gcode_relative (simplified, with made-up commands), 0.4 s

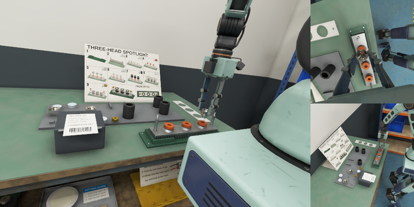R 359 -139 118, 0 0 -100, -100 -1 0, 38. Base. Camera -35 293 291, 83 -45 -33, -42 -89 15

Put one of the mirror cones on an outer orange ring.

G91 G1 X-0.7 Y-0.3 Z-7.1 A0.0 B0.0 C0.0 S31.9
